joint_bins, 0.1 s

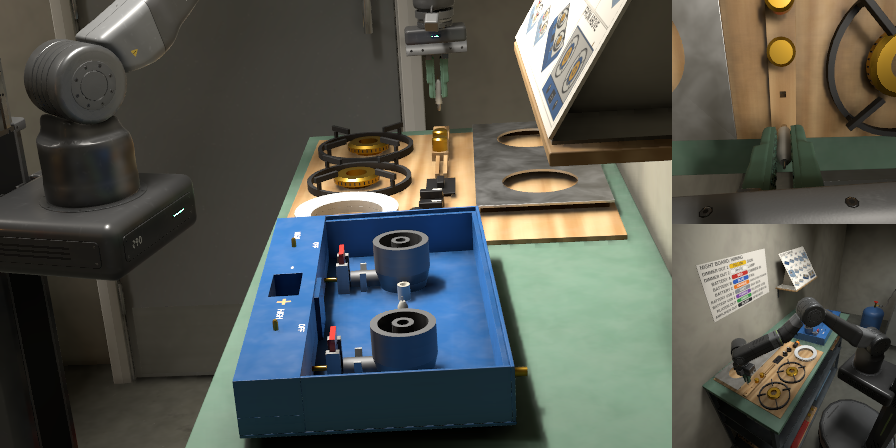R joints -61 64 45 0 71 -48, 456 572 925, 0 0 -100, -95 -32 0, 11. Torso joints 499. Base. Camera 1037 -1394 1416, -36 87 -34, 93 35 -8

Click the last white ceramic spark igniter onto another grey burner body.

133 119 141 128 124 123 0 128 128 128 128
